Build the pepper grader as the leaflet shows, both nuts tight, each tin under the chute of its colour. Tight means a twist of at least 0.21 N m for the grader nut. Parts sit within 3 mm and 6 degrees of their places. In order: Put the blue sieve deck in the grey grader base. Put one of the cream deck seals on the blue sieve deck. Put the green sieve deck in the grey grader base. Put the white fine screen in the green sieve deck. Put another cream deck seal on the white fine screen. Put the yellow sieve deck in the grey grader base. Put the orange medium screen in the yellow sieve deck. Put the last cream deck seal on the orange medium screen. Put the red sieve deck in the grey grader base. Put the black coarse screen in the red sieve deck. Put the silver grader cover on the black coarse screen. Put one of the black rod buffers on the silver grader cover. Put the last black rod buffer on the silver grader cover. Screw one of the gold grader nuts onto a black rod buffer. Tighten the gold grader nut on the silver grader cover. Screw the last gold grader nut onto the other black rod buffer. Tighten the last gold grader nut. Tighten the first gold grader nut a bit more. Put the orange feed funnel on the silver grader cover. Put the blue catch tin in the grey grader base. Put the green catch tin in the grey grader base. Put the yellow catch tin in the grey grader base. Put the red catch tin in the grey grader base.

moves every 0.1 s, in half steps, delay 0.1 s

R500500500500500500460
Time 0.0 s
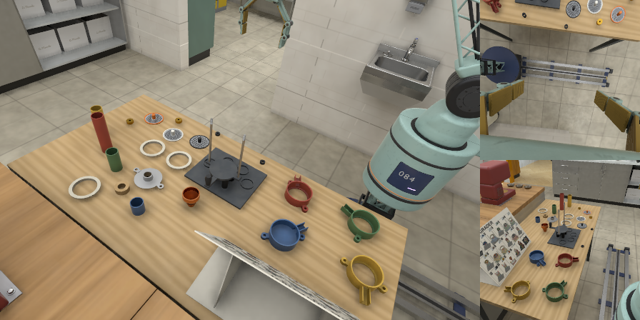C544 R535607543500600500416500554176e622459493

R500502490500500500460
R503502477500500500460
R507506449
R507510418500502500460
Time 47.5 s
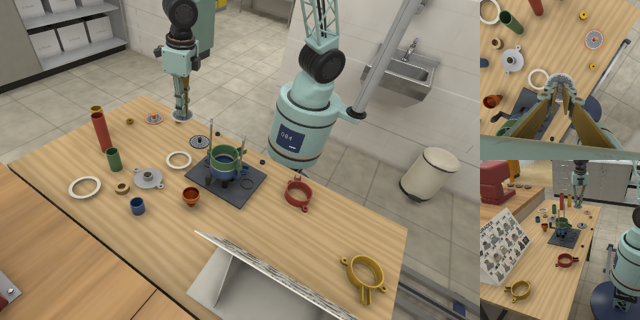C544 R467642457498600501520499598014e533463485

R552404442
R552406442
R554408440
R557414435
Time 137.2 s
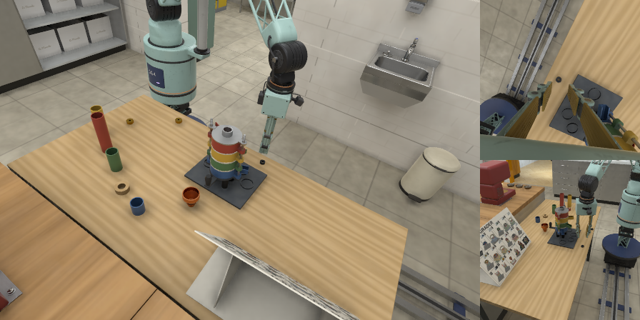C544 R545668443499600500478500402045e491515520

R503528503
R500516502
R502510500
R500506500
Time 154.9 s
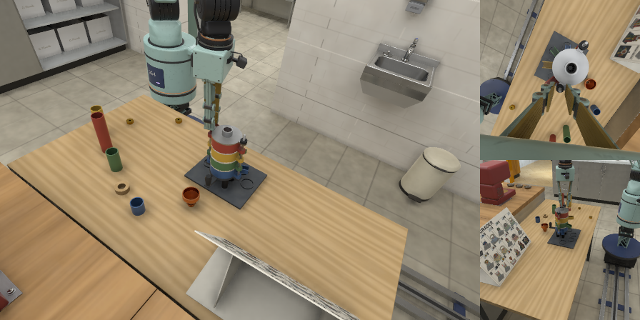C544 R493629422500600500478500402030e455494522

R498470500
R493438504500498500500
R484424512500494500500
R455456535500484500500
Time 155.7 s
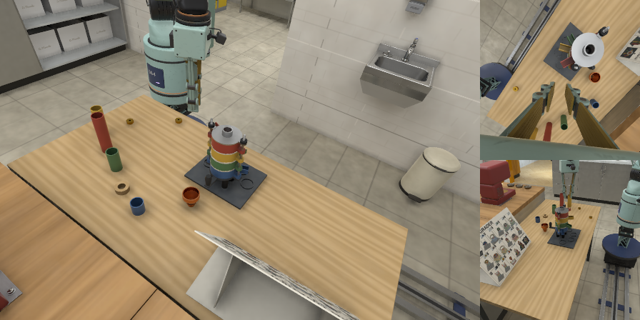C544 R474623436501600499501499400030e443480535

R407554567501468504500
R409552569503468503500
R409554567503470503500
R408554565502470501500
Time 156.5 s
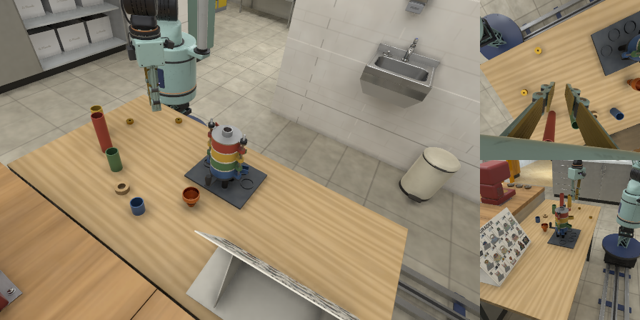C544 R434647464501600499547499412030e424473542

R409554567501470504500
R411552566501468504500
R410554564503468503500
R416552561503472503500
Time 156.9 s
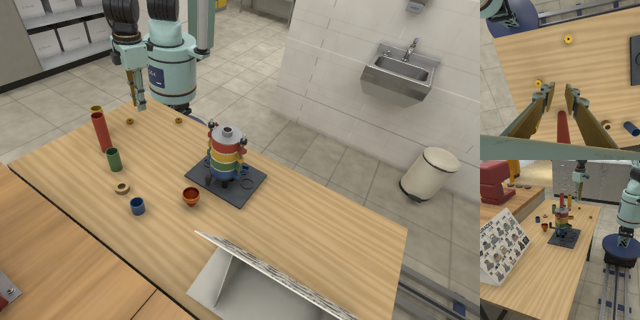C544 R414658479501600499567498426030e413473541

R428552550503476503500
R449546537501482504500
R467540524501490504500
R483532514501494504500
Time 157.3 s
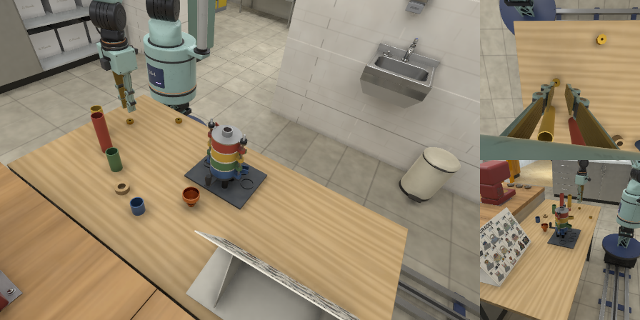C544 R402669487501600499577498436030e405476536

R491524504
R496514501
R498508500
R500504500
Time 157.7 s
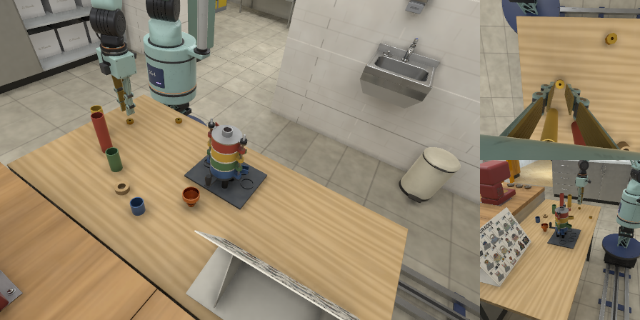C544 R400672488500600500577499437030e405479533

hold
hold
hold
R500510500500498500518
R500520500
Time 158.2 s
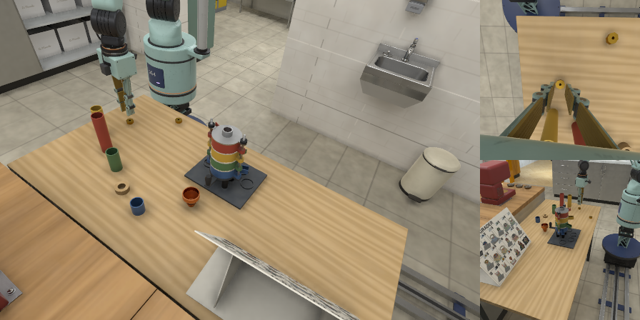C544 R400673488500600500578500437030e405479532

R500528498500496500500
R500528498500496500500
R500534498500496500500
R500536498500496500500
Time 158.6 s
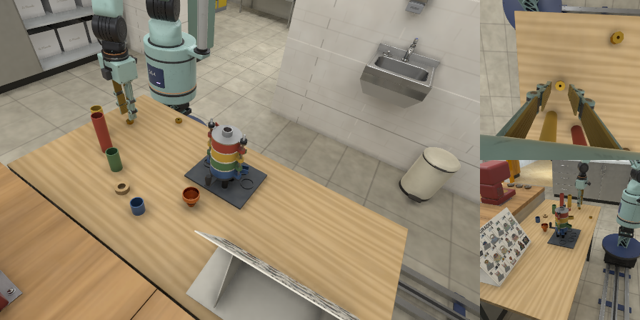C544 R400679488500600500579500439048e404484526

R500532500
R500524500
R500514502
R500510500
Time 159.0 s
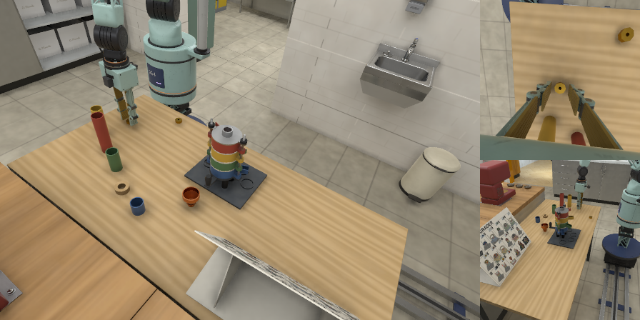C544 R400685488500600500580500440048e404488522

hold
R500502500
hold
hold
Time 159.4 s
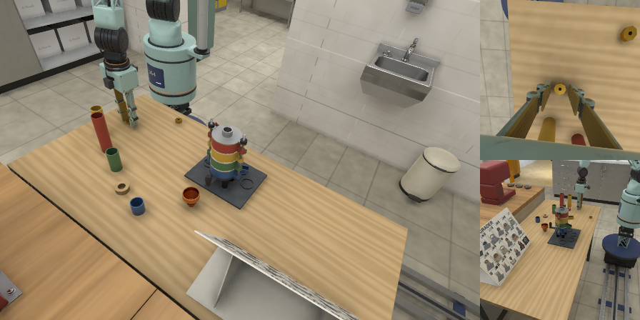C544 R400686488500600500580500440048e404488521

hold
R500500500500500500470
hold
hold
hold
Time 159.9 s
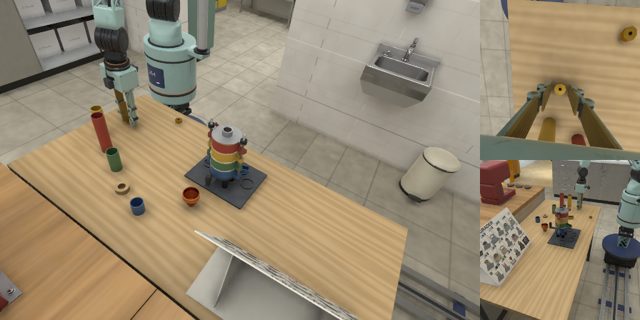C544 R400686488500600500580500440035e404488521

hold
hold
hold
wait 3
R502486500
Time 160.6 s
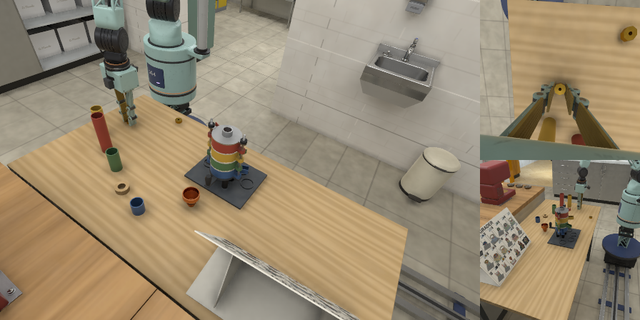C544 R400686488500600500580500440028e404488521

R505470497
R518444488500496500500
R535428475502494500500
R558422460502490500500
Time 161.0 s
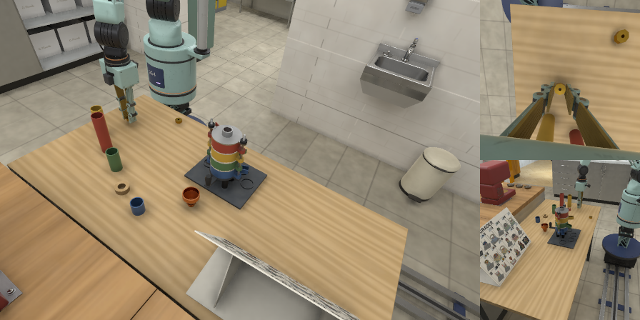C544 R403677486500600499581500442028e407481529

R574428446502486500500
R584432437500484500500
R588432436500482498500
R588436436499484496500
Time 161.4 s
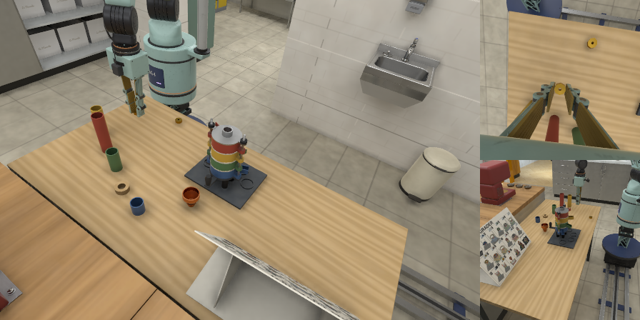C544 R419661475498600501587502450028e419476536

R588436436499484496500
R588436436499484496500
R588436436499482496500
R586438437499482496500
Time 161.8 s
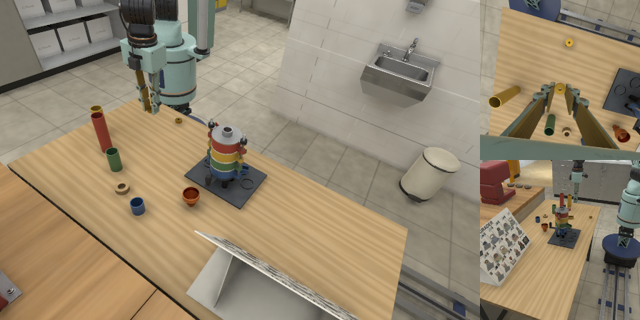C544 R438647461498600501592502461028e429475539

R588436436499484496500
R587436434499484496500
R586438437500484498500
R588438436497484497500
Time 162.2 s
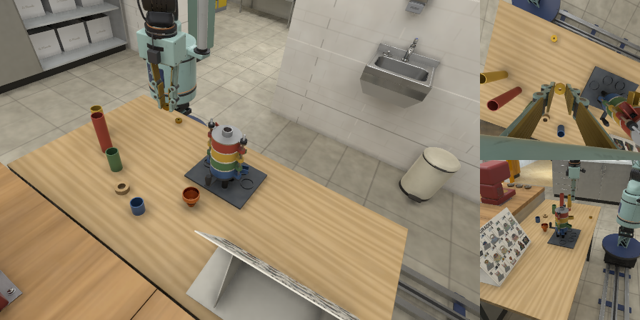C544 R456633448499600501596501473028e437477538

R588436436497484497500
R587438434497482497500
R587442434500482498500
R584450437500484498500
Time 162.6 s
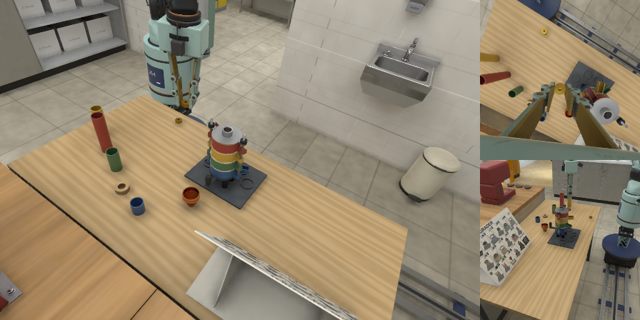C544 R475619435499600501599501486028e446482534

R579462442498486499500
R563482452497488497500
R548500466497492497500
R526514478497494497500
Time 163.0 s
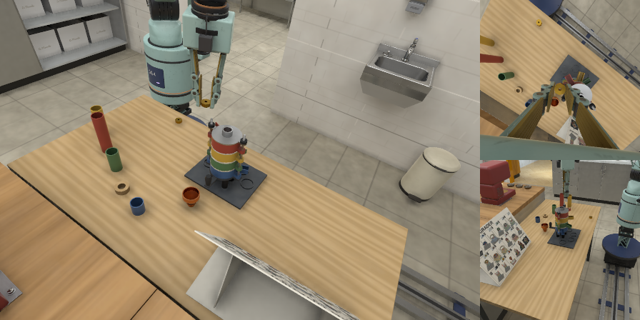C544 R491612424499600501600501495028e453489527

R512518489
R503514497
R502510500
R500504500
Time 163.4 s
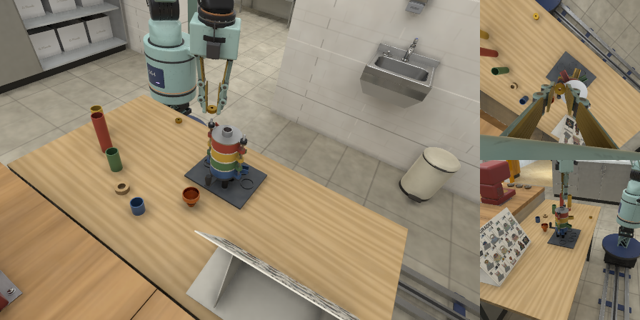C544 R493615422500600500600500497028e454490526

R500502500
hold
hold
R500508500
R500516498
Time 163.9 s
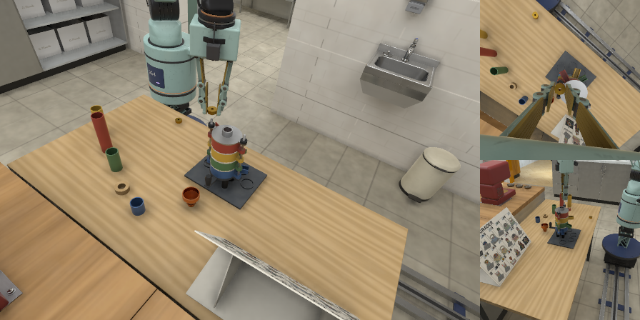C544 R493616422500600500600500497028e454490526

R500520498
R500518500
R500514500
R500512500
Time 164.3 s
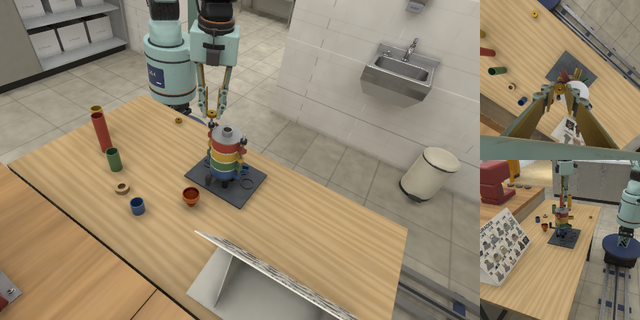C544 R493620422500600500600500497028e454491524

R500510500
R500508500
hold
hold
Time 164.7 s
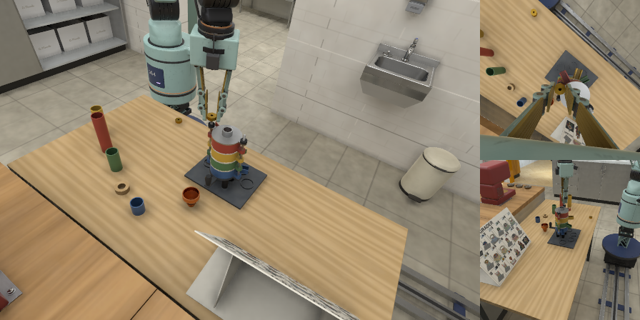C544 R493622422500600500600500497028e454492524

hold
hold
R500504500
R500506500
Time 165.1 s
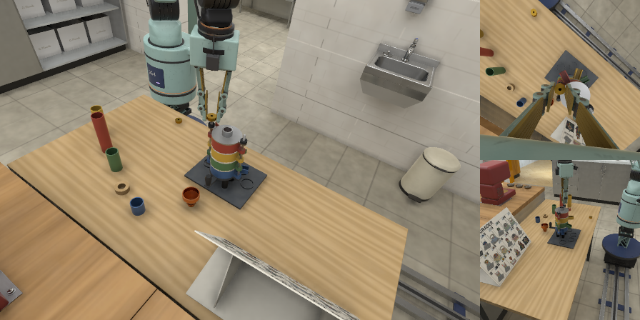C544 R493622422500600500600500497028e454492524

R500510500
R500510498
R500512500
R500508500500506500500
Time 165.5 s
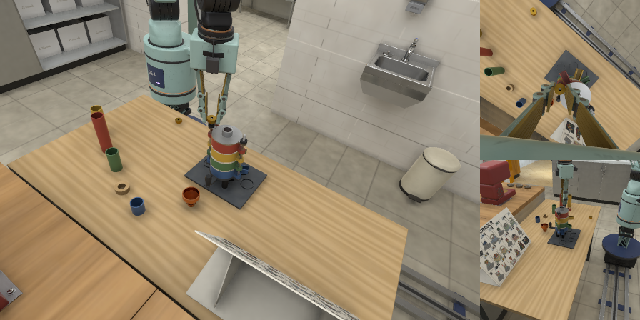C544 R493624422500600500600500497028e455493523

R500504498500534500500
R500504498500564500500
R498504499500578500500
R498504499500580500500
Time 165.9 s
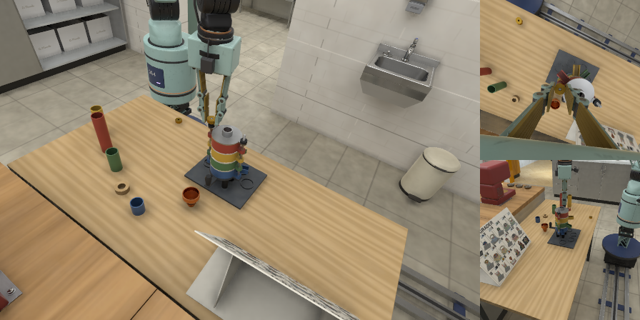C544 R493625422500600500591500459028e455493523

R498504499500580500500
R500504498500580500500
R500504498500582500500
R498504499500582500500
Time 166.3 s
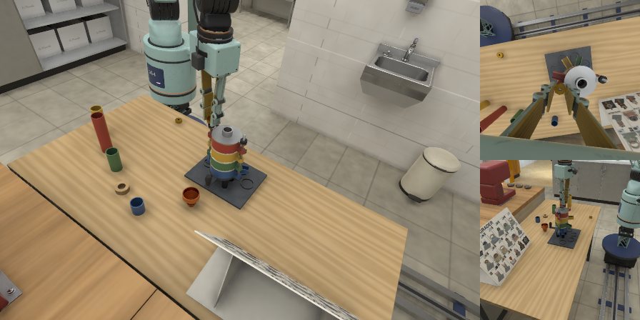C544 R493625422500600500552500414028e454493523

R498504499500580500500
R498504499500580502500
R500504498500580502500
R500504498500580500500
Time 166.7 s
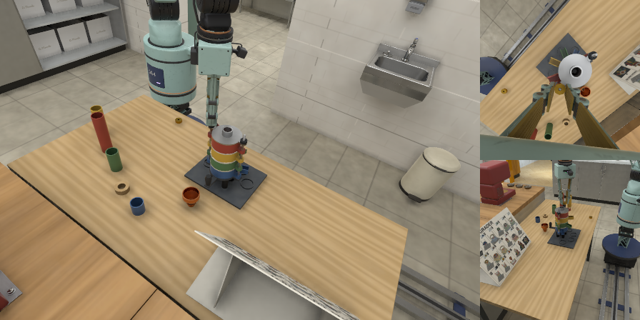C544 R493625422500600500494500400028e454492523

R498504499500582500500
R498504499500582500500
R500504500500580500500
R500504500500580500500
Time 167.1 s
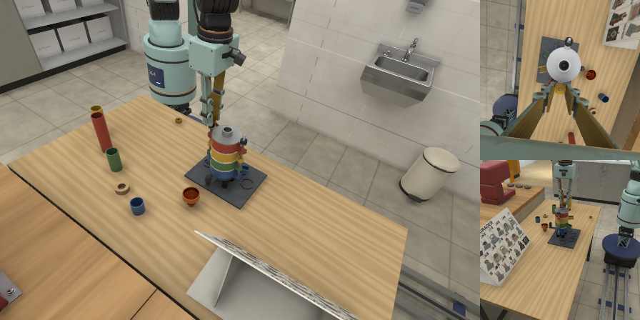C544 R493625423500600500438500421028e454492524

R500504500500580500500
R500504498500582500500
R500504498500582500500
R500504498500580500500
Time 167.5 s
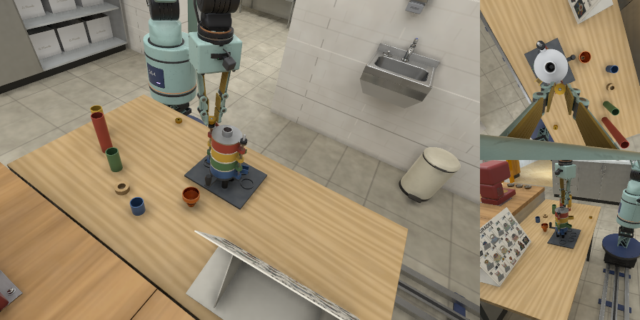C544 R493625423500600500404500471028e454492524

R500504500500580500500
R500504500500580500500
R500504500500580500500
R500504498500580500500
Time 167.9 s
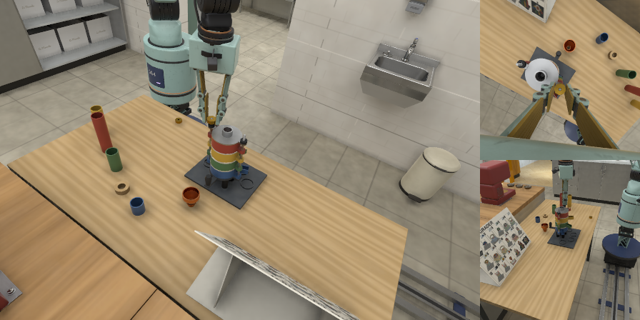C544 R493625423500600500405500530028e455492524

R500504498500580500500
R500504498500582500500
R500504498500582500500
R500504498500580500500
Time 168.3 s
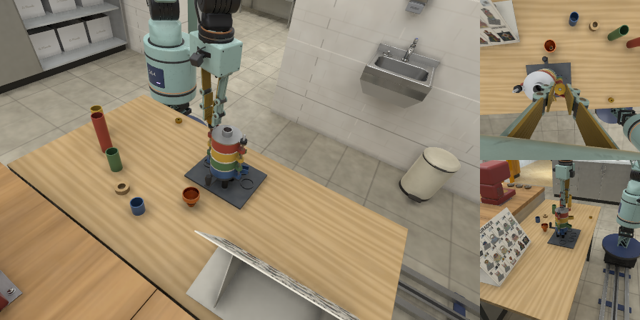C544 R493625423500600500439500579028e455492523

R500504498500580500500
R500504498500580500500
R500504498500580500500
R500504498500582500500
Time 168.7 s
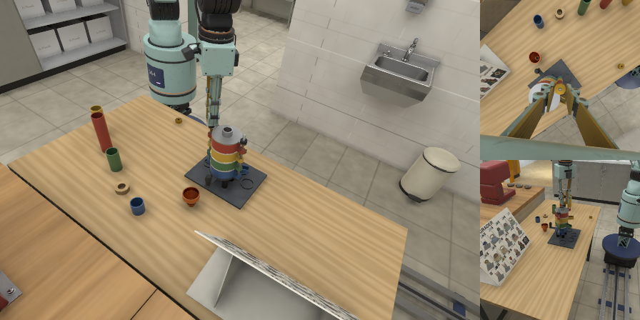C544 R493625422500600500494500600028e455493523

R500504498500580500500
R500504498500580500500
R500504498500580500500
R500504498500580500500
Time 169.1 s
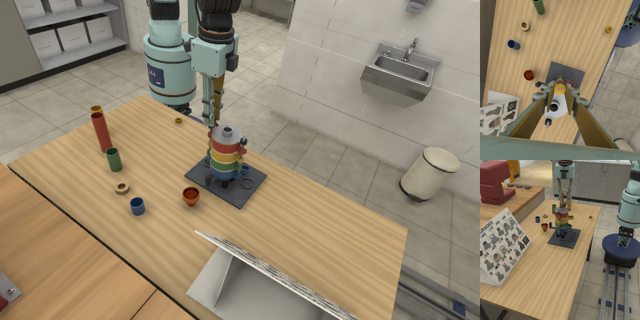C544 R493625422500600500552500586028e455493523

R500504498500560500500
R500504498500528500500
hold
hold
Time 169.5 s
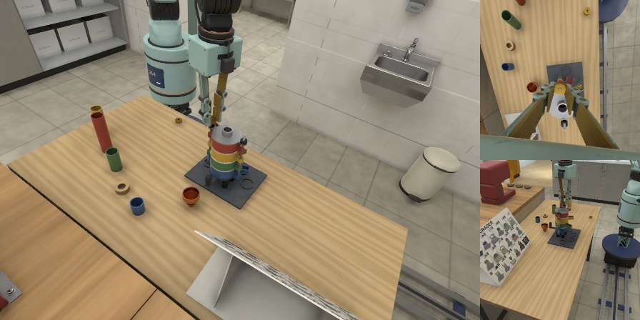C544 R493625422500600500573500569028e455493523

R500504500500500500514
R498504500500492500509
R498504500500464500500
R498502500500434500500
R500500500500422500500
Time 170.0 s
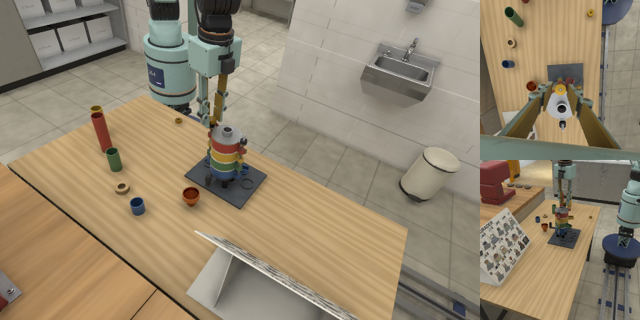C544 R493625422500600500559500581038e455493523

R500500500500420500500
R500500500500420500500
R500500500500420500500
R500500500500420500500
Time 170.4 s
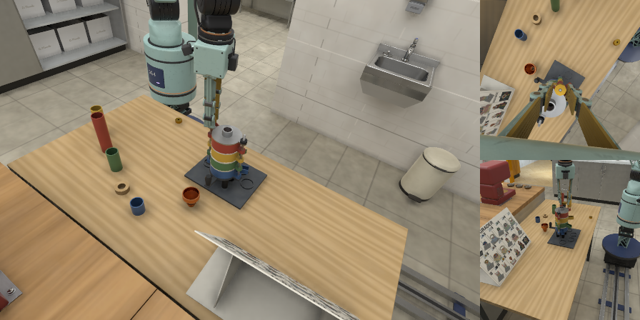C544 R493625422500600500502500600038e455493523

R500500500500420500500
R500500500500420500500
R500500500500422500500
R500500500500422500500
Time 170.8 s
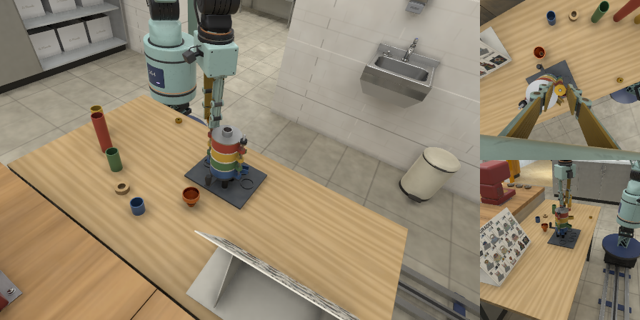C544 R493625422500600500445500583038e455493523

R500500500500422500500
R500500500500420500500
R500500500500420500500
R500500500500422500500
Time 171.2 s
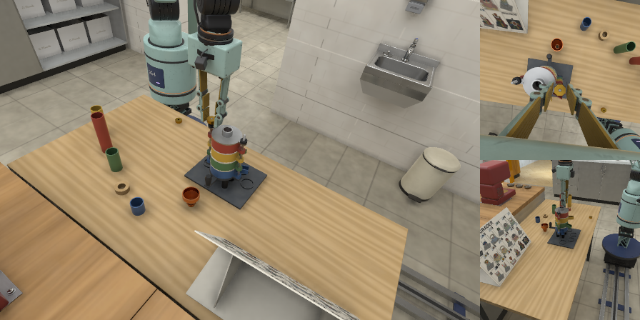C544 R493625422500600500407500537038e455492523

R500500500500422500500
R500500500500420500500
R500500500500420500500
R500500500500422500500
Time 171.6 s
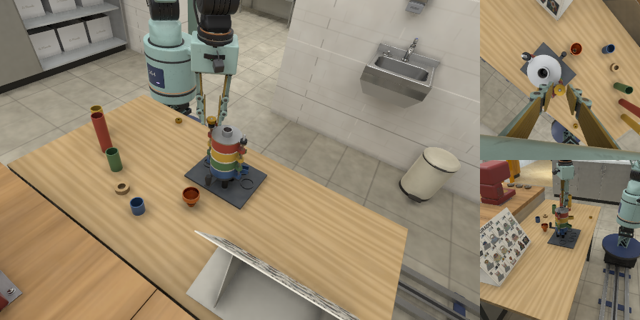C544 R493625422500600500402500478038e455493523

R500500500500422500500
R500500500500420500500
R500500500500420500500
R500500500500422500500
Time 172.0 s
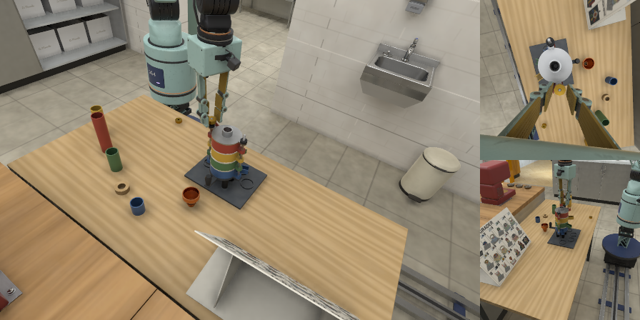C544 R493625422500600500432500427038e454493523

R500500500500422500500
R500500500500420500500
R500500500500420500500
R500500500500420500500
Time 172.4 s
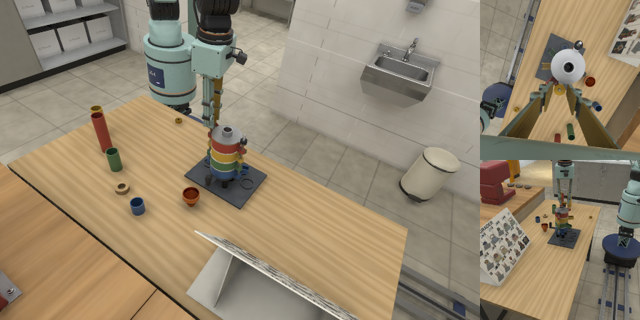C544 R493625422500600500486500401038e455493523

R500502500500420500500
R500500500498422500500
R500500500498422500500
R500500502500420500500
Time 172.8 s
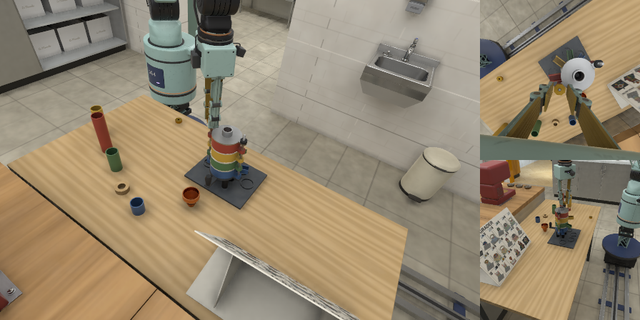C544 R493625422500600500544500410038e455493523

R500500500500420500500
R500500500500422500500
R500498500500422500500
R500500500500420500500
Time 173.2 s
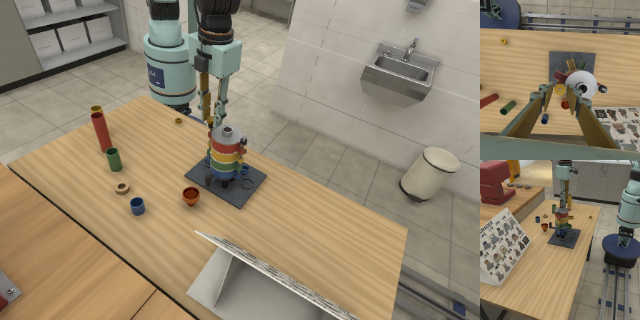C544 R493625422500600500587500451038e455493523

R500500500500422500500
R500500500500446500500
R500500500500478500500
R500500500500496500500
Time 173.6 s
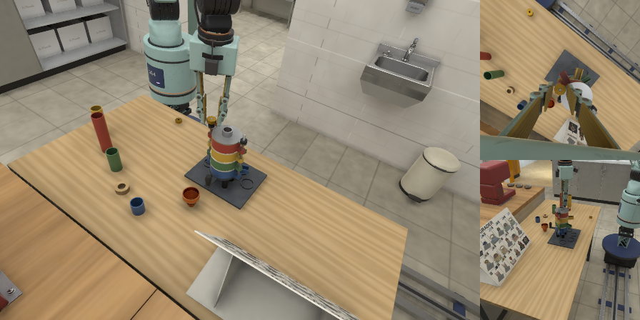C544 R493625422500600500600500497038e455493523

hold
hold
hold
R500500500500500500480
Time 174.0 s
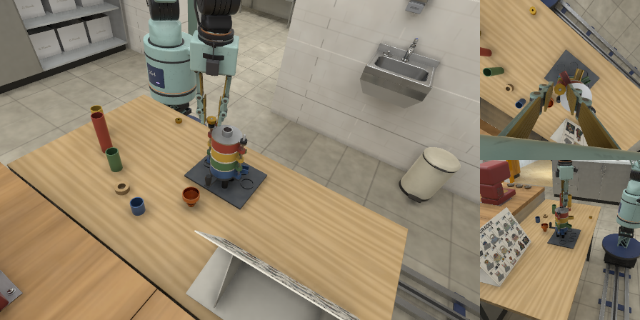C544 R493625422500600500600500497038e455493523

hold
hold
hold
hold
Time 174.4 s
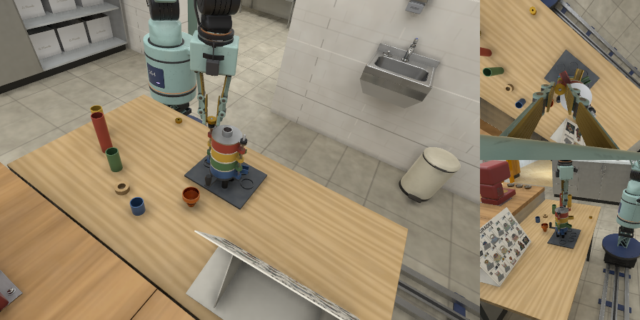C544 R493625422500600500600500497028e455493523

hold
R500500500500510500500
R500500500500540500500
R500500500500568500500
R500500500500578500500
